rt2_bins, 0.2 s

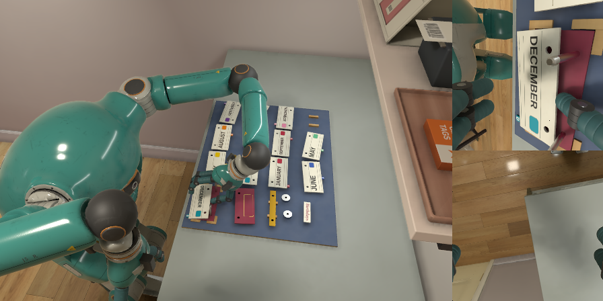R 370 -345 1073, 0 0 -100, 0 100 0, 126, tips 0 -75 146, 12 74 147, -12 74 147. L 359 56 865, -61 -7 -79, 78 9 -61, 59, tips 0 36 145, 12 -40 147, -12 -40 147. Base. Camera 615 -611 1754, -19 68 -70, 96 27 0

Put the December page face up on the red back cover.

0 128 128 128 128 128 128 0 128 128 128 128 128 128 128 128 128 130 128 129 129 118 128 108 128 130 128 128 128 128 128 128 128 128 128 128
